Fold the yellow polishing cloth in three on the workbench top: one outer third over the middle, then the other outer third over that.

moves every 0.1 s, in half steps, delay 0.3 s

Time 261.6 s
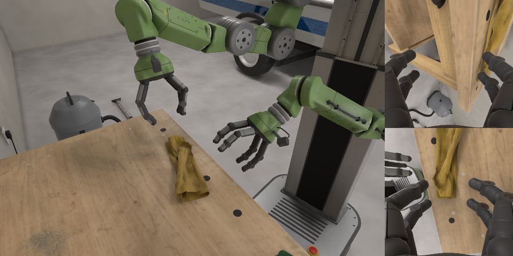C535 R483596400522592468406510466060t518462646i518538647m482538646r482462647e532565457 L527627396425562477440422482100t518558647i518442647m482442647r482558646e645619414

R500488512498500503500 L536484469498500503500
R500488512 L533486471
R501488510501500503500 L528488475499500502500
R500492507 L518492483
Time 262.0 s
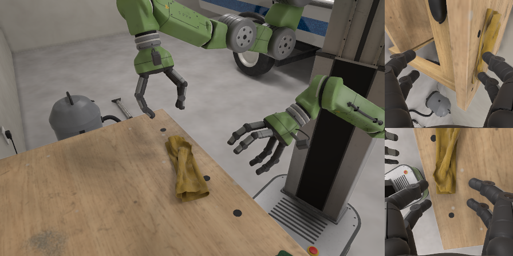C535 R482593403520592467406508467060t518462646i518538647m482538646r482462647e532564459 L535623389424560476443420482100t518558647i518442647m482442647r482558646e652619414

L510496492
L504498498499500502500
hold
hold
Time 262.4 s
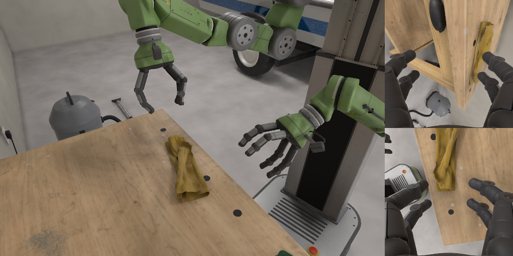C535 R482591405518593467406506467060t518462646i518538647m482538646r482462647e533563460 L541621384423559476443419482100t518558647i518442647m482442647r482558646e656618416

hold
hold
hold
hold
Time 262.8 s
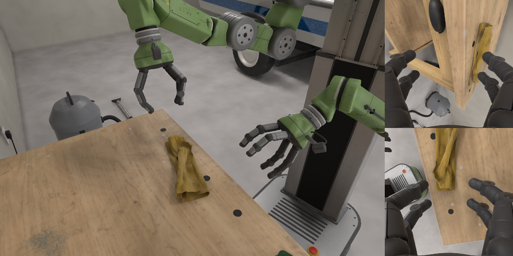C535 R481591405518593467406507467060t518462646i518538647m482538646r482462647e533563460 L541621383423559476444419483100t518558647i518442647m482442647r482558646e656618416

hold
hold
hold
hold
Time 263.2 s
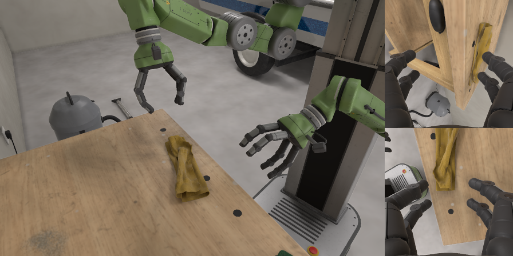C535 R481591405518593467406507467060t518462646i518538647m482538646r482462647e533563460 L541621383423559476444419483100t518558647i518442647m482442647r482558646e656618416

hold
hold
hold
hold
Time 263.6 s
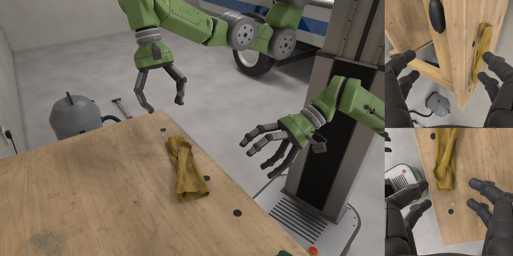C535 R481591405518593467406507467060t518462646i518538647m482538646r482462647e533563460 L541621383423559476444419483100t518558647i518442647m482442647r482558646e656618416

done
